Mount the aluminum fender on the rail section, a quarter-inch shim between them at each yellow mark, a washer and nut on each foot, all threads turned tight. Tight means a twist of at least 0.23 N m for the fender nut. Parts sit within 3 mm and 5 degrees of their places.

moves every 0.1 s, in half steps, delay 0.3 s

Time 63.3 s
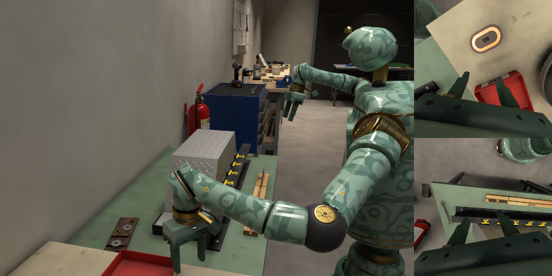C517 R595593620474597497511500401060e679558628 L491632416500600500420500441060e557587389

hold
R502494501 L502494501
R502480501e503486499 L502478501e503466492
R503462499e501472498 L500462500501500503500e502440490
R503452499502500501500e498466499 L501450498e503434492
R502456501e498468499 L503454499e501446498
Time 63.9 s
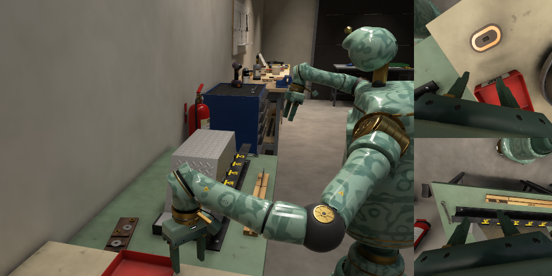C517 R595592621474597497511500401060e679557628 L491631417501600500420500441060e557585389

R500460500e498468499 L500458500e501452503
R500460500e498466499 L500462500e501452504
R500466500e499464497 L500464500e501452504
R500478500e498474499 L502478501498500499500e501462504
R498494499498500499500 Le497480503
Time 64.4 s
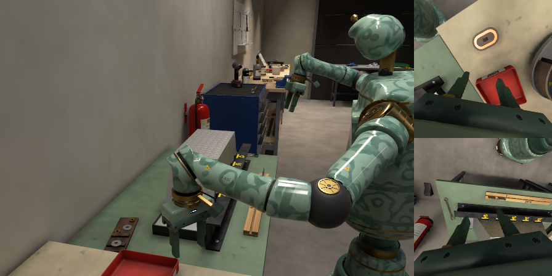C517 R596580620474597498511500401060e679548627 L491619416499600501420500441060e557569388

hold
hold
R502496501
hold
hold
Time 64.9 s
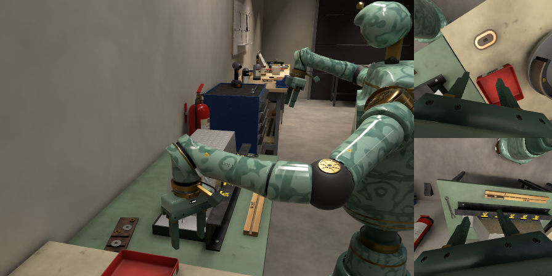C517 R595577621475597497511499401060e678545627 L491616417500600500420500440060e557564388

L500500500 B503500499
B506500497
B509500496
B513499495
B516499493
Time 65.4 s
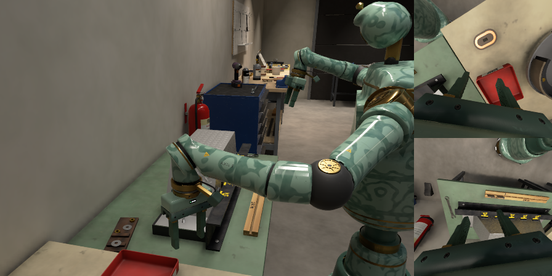C517 R595576621474597497510500401060e678545628 L490615417500600500420500441060e556564389

B518499492
B521499491
B523499490
B525499489
B527499488
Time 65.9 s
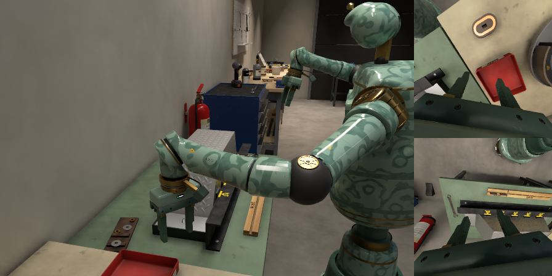C517 R591577626474597498508500400060e674545631 L481616425500600500418500443060e545564396

B529498488
B530498487
B530498487
B530499487
B530499487
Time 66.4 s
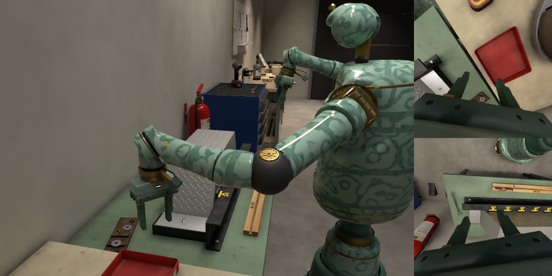C517 R584576635474597499504500400060e667545636 L465616439500600500416500446060e528564407

B530499487
B529498487
B528498488
B526499489
B525499489
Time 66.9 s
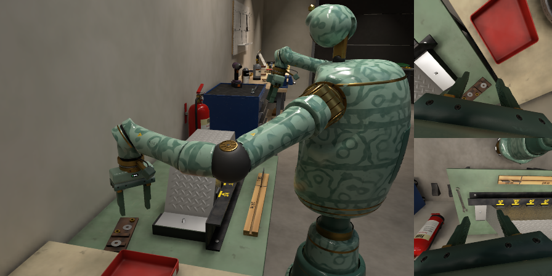C517 R577577645474597500499500400060e659545643 L448616455500600500413500451060e509564421

B523499490
B520499492
B517499493
B514499494
B511500495
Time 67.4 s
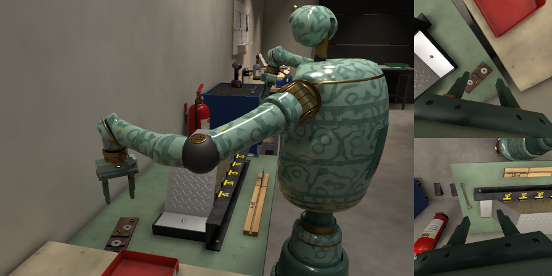C517 R571577655474597501495500400060e654545648 L435616470500600500411500454060e495564432

B508500496
B505500498
hold
hold
L501526498500488500482
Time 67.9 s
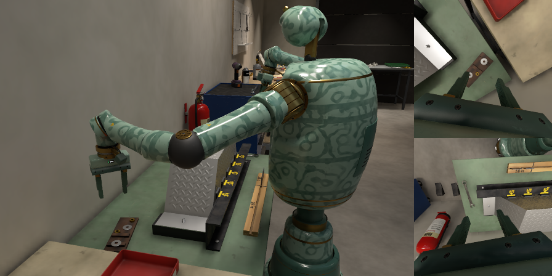C517 R568577659474597501493500400060e651545651 L429616477500600500410500456060e489564437

L500556500500474500500
L497584501501462498500
L498600499500456500500
L498604499500458500500
L500596500500464500500
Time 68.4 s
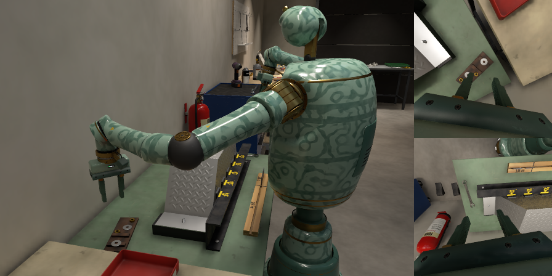C517 R568577659474597502493500400060e651545651 L429624477500600500417500445042e490568439

L500578500500478500500
L500558500499490502500
L500530500
hold
L501500498
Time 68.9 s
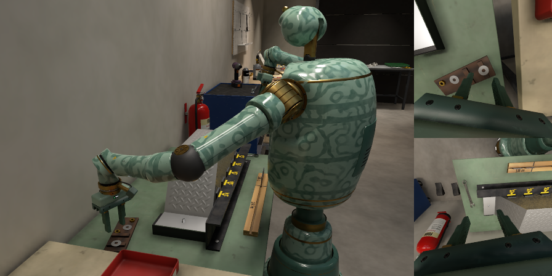C517 R568577659474597502493500400060e651545651 L428648477501600500437501422042e490578445

hold
hold
hold
L497520501
L496540501502500501500
L496544501
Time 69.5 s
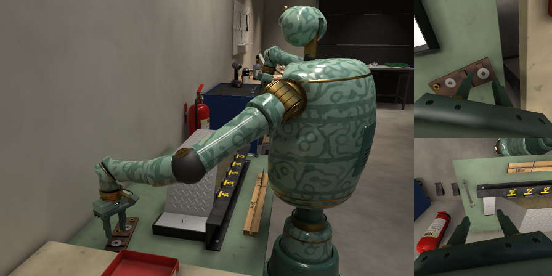C517 R568577659474597502493500400060e651545651 L428651477500600500437500422042e491578445

L498534499
L500518500
hold
hold
L502498501500498500460
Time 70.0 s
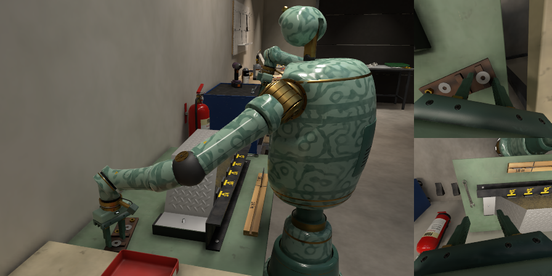C517 R568577659474597502493500400060e651545651 L428660477500600500437501422042e491583450

L500498500500498500460
L500500500500500500469
hold
L502494501
L502468501
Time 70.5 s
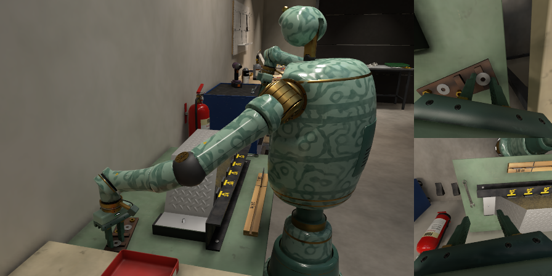C517 R568577659474597502493500400060e651545651 L428660476500600500438500422031e491583450

L509440503500506500500
L545434516500526500500
L587440536500546500500
L615450546501558498500
L622454551501564498500
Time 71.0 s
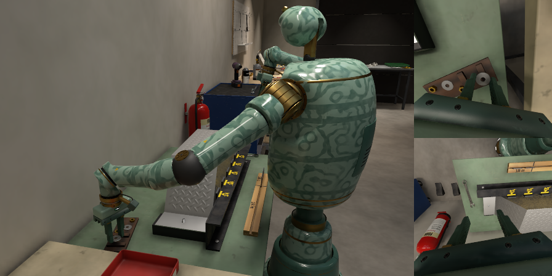C517 R568577659474597502493500400060e651545651 L429652478499600500435500424031e492578442

L624458552501566498500
L624460552499566496500
L624464552499564496500
L613474547501560498500
L581508534501544498500
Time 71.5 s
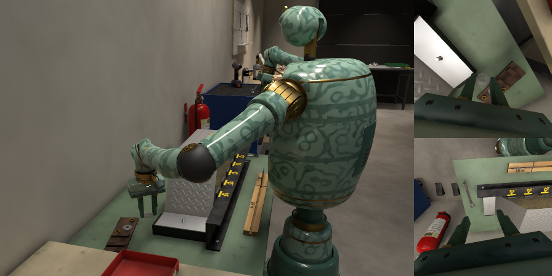C517 R568577659474597501493500400060e651545651 L460639491499600500404499471031e497569430

L546538519501524498500
L520534509501510498500
L506512502500504500500
L502500501
hold
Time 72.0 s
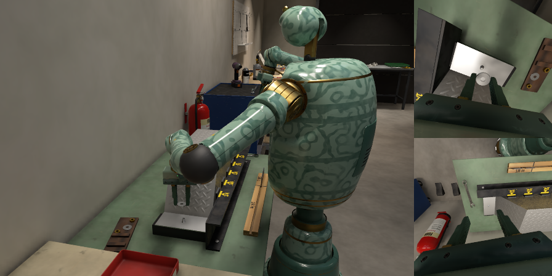C517 R568577659474597501493500400060e651545651 L481640500500600500400500509031e498573431

L500502500
L499518497499500502500
L500536494499500504500
L500540494
L499534496499500502500
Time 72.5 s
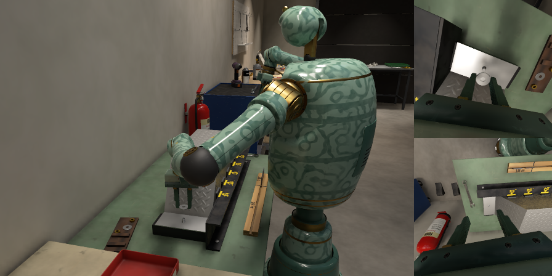C517 R568577659474597502493500400060e651545651 L481641500500600500401500510031e498574431

L501528498
L502522501
L501520498
L501520498
L503518499
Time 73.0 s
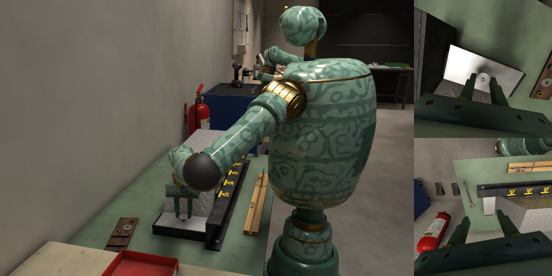C517 R568577659474597502493500400060e651545651 L481650499498600499401499510031e499578432

hold
hold
hold
L503486499
L502458501501502498500
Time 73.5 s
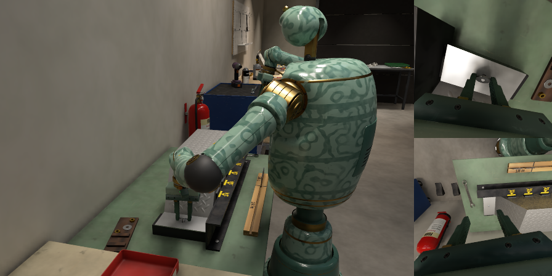C517 R569577659474597501493500400060e651545651 L481652499498600499401498510030e500578432

L501440503501506498500
L503444503501508496500
L501466503501506498500
hold
hold
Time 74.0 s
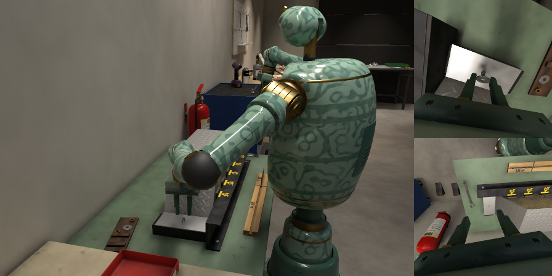C517 R568576659474597502493500400060e651545651 L481643499499600500401499513030e498573430

hold
L498514482
L494532464
L495540462
L496542471
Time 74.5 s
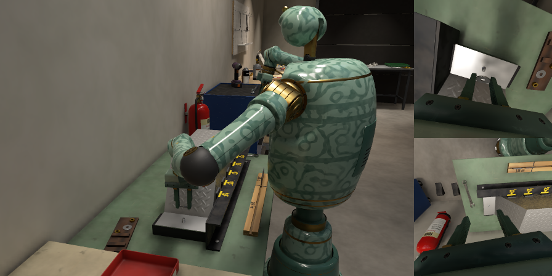C517 R568577659474597502493500400060e651545651 L481641499500600500401499515030e498572430

L497536484
L499528496
L500520500
L502514501
L502510501
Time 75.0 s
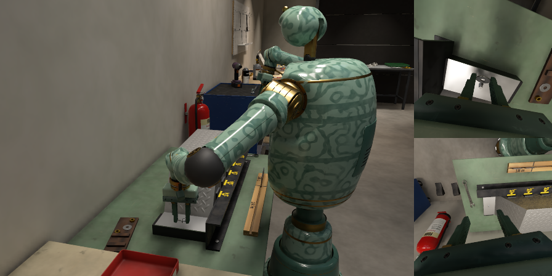C517 R568577659474597502493500400060e651545651 L480651492500600500401500515030e501573427

hold
hold
hold
L502504501501500498510
L502504501
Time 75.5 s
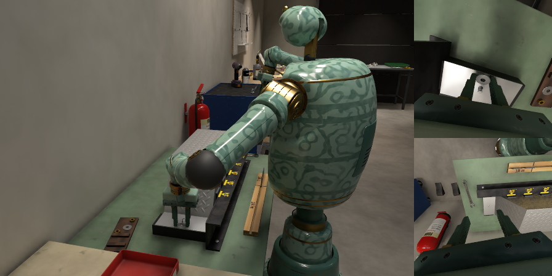C517 R568577659474597502493500400060e651545651 L480653492499600500401499515030e501574427

hold
hold
hold
L502500501500500500500
hold
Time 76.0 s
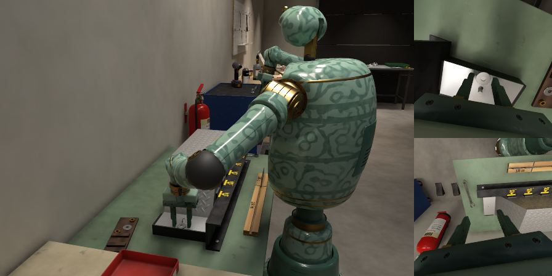C517 R568577659474597502493500400060e651545651 L480654492500600500401500515040e501574428

hold
L500502500
hold
L501502498
hold
hold
L501502498500500500460
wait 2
